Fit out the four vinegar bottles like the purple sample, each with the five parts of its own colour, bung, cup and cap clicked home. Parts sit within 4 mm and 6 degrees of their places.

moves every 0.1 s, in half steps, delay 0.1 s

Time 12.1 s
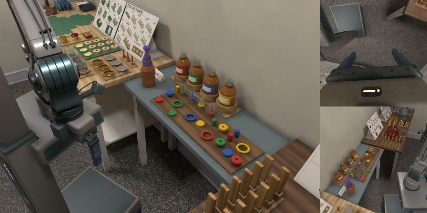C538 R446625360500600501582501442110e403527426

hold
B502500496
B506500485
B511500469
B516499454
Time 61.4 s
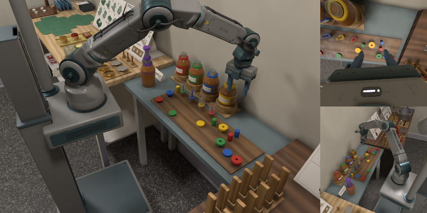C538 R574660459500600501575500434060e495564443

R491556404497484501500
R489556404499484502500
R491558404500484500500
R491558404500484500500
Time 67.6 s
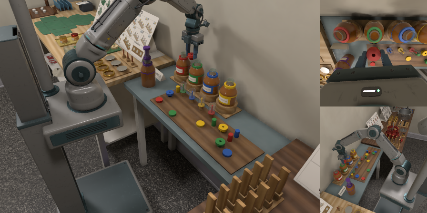C538 R535653558500600500561500421040e483557497

R473486602500510500500
R478508591500508500500e501542558
R482528574500506500500e506544547
R491540542
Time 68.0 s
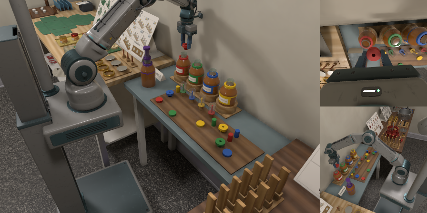C538 R530653576500600499557500418040e483565509

R497538516
R499524502
hold
hold
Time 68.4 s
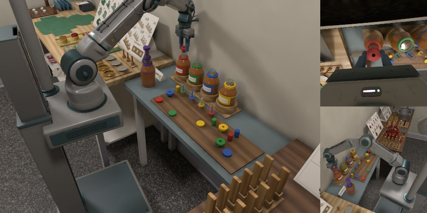C538 R529659580500600500556500417040e484568511

hold
R500500500500502500500
hold
hold
hold
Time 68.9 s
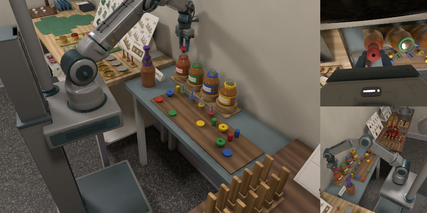C538 R529659580500600500555500417040e484568512

R501504498
R500510500
R500512500
R500508500
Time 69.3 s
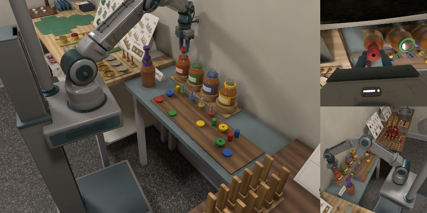C538 R529661580500600500555500417040e484569512

R500504500
hold
hold
hold
R500510500
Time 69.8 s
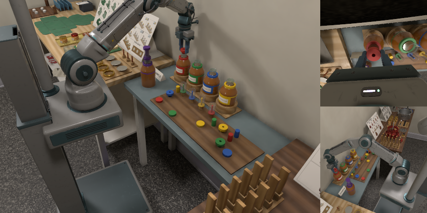C538 R529662580500600500555500417040e484569512

R500520500
R500524500
R500520500
R500524500
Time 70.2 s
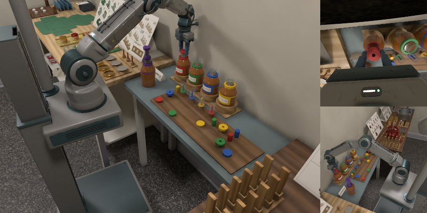C538 R529664580500600500555500417040e485570513

R500528500
R500528500
hold
R500518500
R500508500
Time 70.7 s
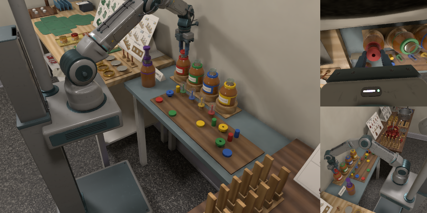C538 R529664580500600500555500417040e485570513

R500502500
R500496500
hold
hold
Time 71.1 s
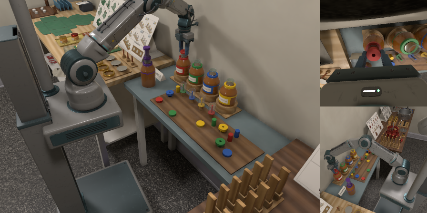C538 R529664580500600500555500417040e484570512

R500496500500500500514
hold
hold
hold
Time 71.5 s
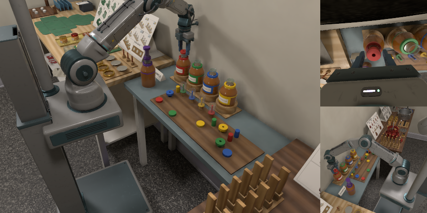C538 R529664580500600500555500417054e484570512

R499486497
R497464492
R489454477
R479462452
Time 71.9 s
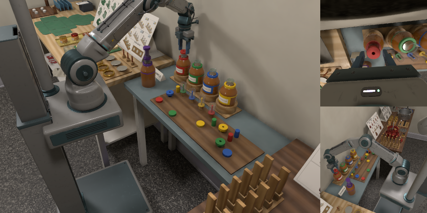C538 R528658578500600500555500417054e483565510

R470484430500500500506
R460510414
R458532408
R458544408
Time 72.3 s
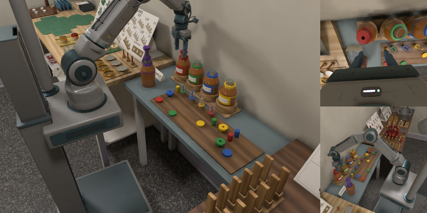C538 R521657563500600500555500417060e478553499

R460554414
R462560417
R466568423
R469576431e515508487
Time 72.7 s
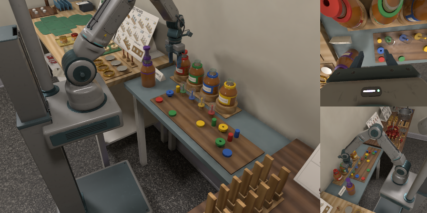C538 R513670545500600500555500417060e477549493

R473586445
R482594460
R489584477
R494562490
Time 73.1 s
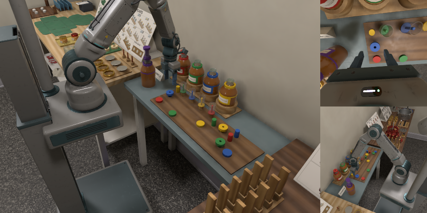C538 R507688534500600500555500417060e483555496

R499536497
R501514498
R500502500
hold
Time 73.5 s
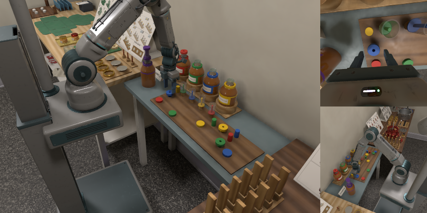C538 R507695533500600500555500417060e484558498

hold
hold
R502516501
R504530502
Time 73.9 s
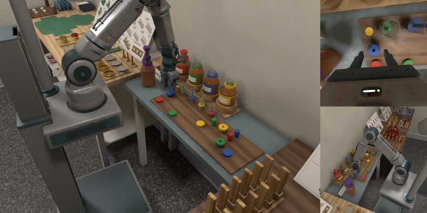C538 R507696533500600500555500417060e485559499

R502536501
R500530500
R498516499
R500504500
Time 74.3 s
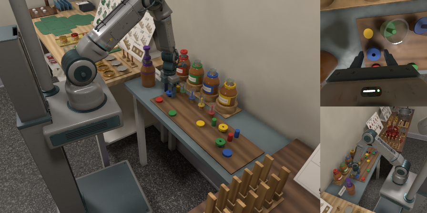C538 R507702533500600500555500417060e487564502

hold
R500500500500500500460
R500500500500500500460
R500500500500500500460
R501500498500500500490
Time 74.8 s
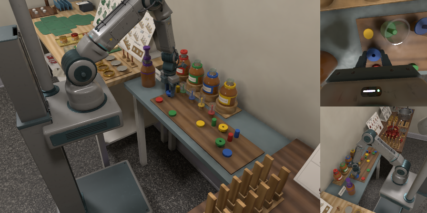C538 R507702533500600500555500417038e487564502

R501500498500500500490
R500500500500500500490
hold
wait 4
R501476498
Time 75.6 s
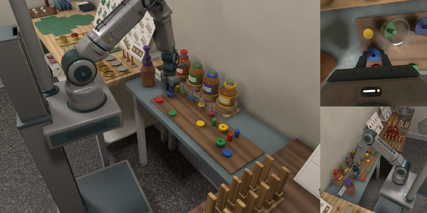C538 R507702533500600500555500417038e487564502

R503450499
R512424499
R523412498
R538408499
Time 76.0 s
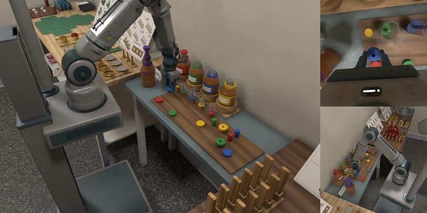C538 R510688533500600500555500417038e482554494

R551412496
R564420496
R575428496
R582438496e517506470
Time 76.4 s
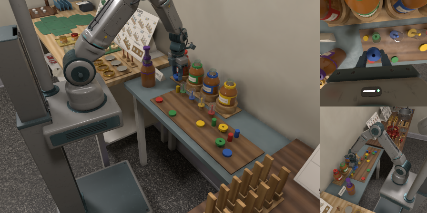C538 R523670532500600500555500417038e481550485

R587446495
R592452494
R594454494
R594458494
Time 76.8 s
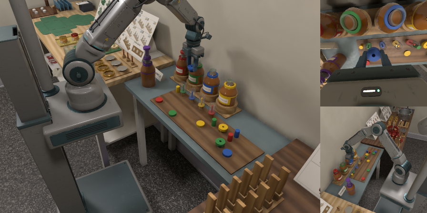C538 R540660532500600500555500417038e487554482

R592464494
R580482495
R563502498
R538520500
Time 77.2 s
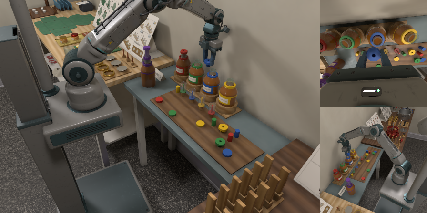C538 R559654530499600500555500417038e494563483

R515528501
R503520499
hold
hold
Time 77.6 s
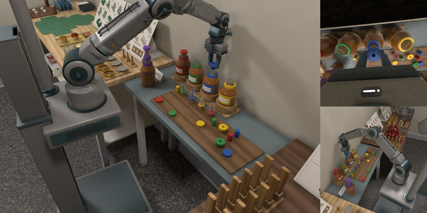C538 R562659530500600500555500417038e496566483

R500500500
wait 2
R500506500
R501510498
R501512498
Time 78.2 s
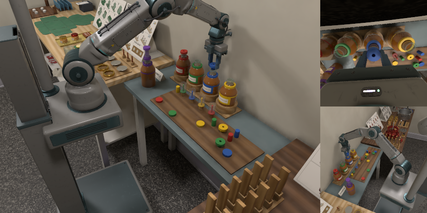C538 R562660530500600500555500417038e496566484

R500508500
R500504500
hold
hold
R500510500
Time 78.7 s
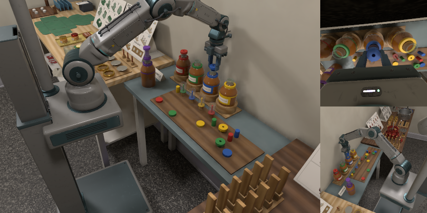C538 R562661530500600500555500417038e496567484

R500520500
R500524500
R500520500
R500524500
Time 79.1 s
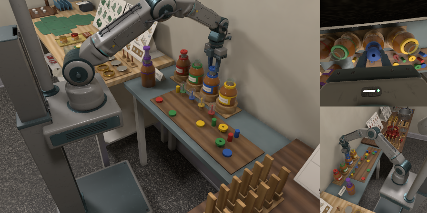C538 R562664530500600500555500417038e497568484

R500528500
R500528500
hold
R502518501
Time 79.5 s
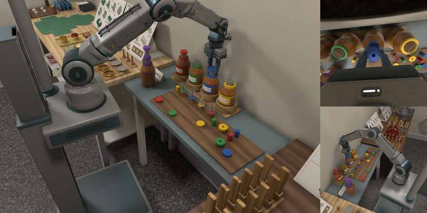C538 R562664530500600500555500417038e497568484

R502508501
R500502500
R500496500
hold
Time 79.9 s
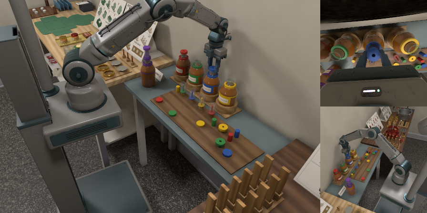C538 R562664530500600500555500417038e497568484

R502494501
hold
hold
R498500499
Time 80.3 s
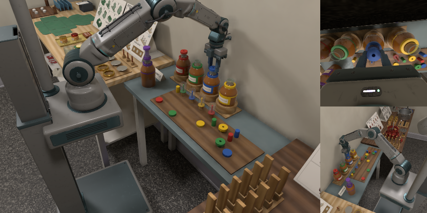C538 R562664530500600500555500417038e497568484

hold
hold
hold
R500498500500500500516
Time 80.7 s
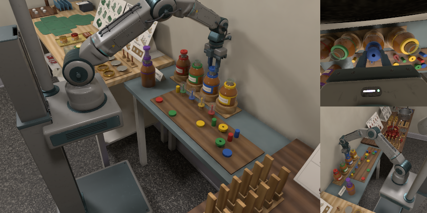C538 R562664530500600500555500417038e497568484

hold
hold
hold
hold
R500482496
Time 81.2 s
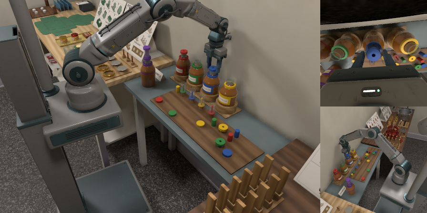C538 R562664530500600500555500417054e497568484

R500456491
R501450470500504500500
R503462439500512500500
R506488414500520500500
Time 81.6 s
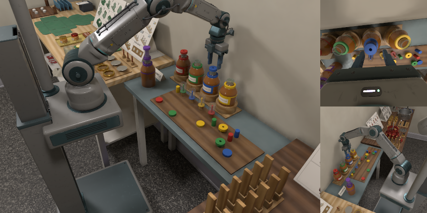C538 R563655521500600500550500414054e494562480

R506512401500524500500
R505532398499526502500
R506540396499526502500
R505544398500526500500
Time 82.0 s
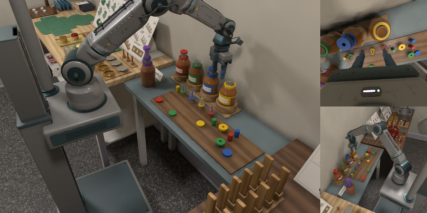C538 R564661502500600500535500406054e493559470

R505546398500524500500
R505548402500524500500
R507552403500526500500
R505558407500524500500e516524454
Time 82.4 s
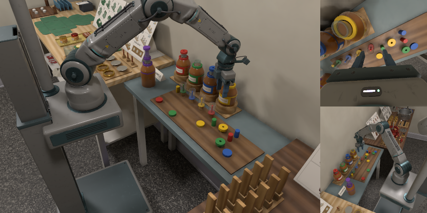C538 R565671480500600500517500401054e495561461

R503566411500520500500
R505576427500512500500
R503582444
R502574463
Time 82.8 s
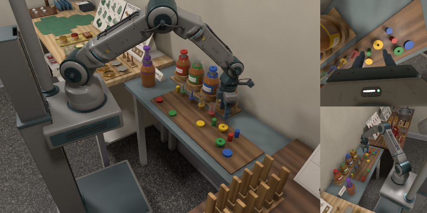C538 R566689463499600500507500400054e500570453

R502556483
R501532498
hold
R500500500
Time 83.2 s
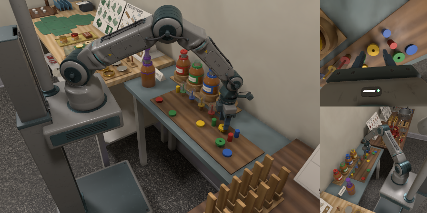C538 R566695462499600500507500400054e503575452

hold
hold
R500516500
R502530501
R502536501
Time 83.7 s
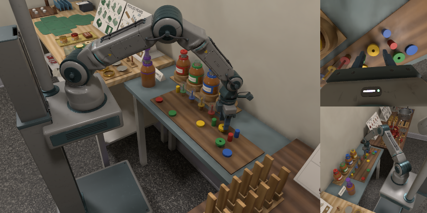C538 R566697462500600500507500400054e504577452

R500530500
R500516500
hold
R500500500
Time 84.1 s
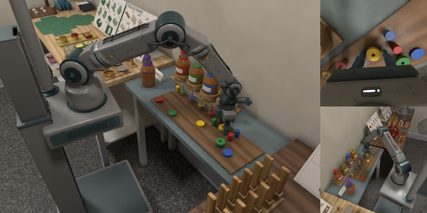C538 R566702462500600500507500400054e506580453

R498500499500502500460
R500500500500502500460
R500500500500500500460
R500500500500500500490
